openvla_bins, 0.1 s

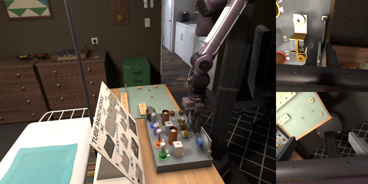R 71 -551 1095, 5 88 46, 37 -45 81, 110. L 258 135 797, 4 89 46, 99 -9 8, 16. Base. Camera 595, -5 -89 -46

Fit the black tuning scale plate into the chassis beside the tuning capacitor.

128 128 128 128 128 128 255 127 116 121 127 114 121 129 128 128 128
